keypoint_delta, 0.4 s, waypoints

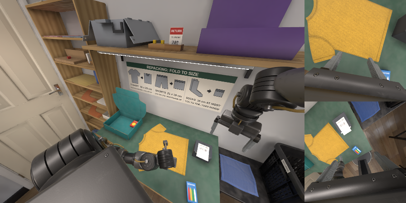R 320 376 266, 0 100 0, 70 0 -72, 110. L 89 679 322, 12 91 39, 96 -1 -28, 76. Base. Head 46 34. Camera 796, 0 56 83, 100 0 0

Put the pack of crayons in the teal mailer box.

R500500500 L629519393492506496488505483 B500500500
